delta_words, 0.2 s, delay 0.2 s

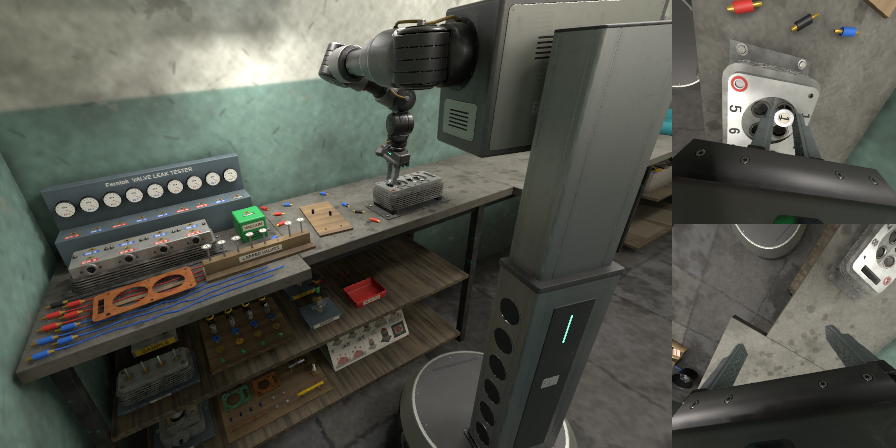R 574 239 1227, 0 100 0, -97 0 25, 110. L 177 426 1180, -10 98 18, -47 -21 86, 26. Base. Camera 1341, -3 45 89, 100 6 0

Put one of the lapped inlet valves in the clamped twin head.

R right 0 L left 1 down 8 away 1 open 15 B500500500
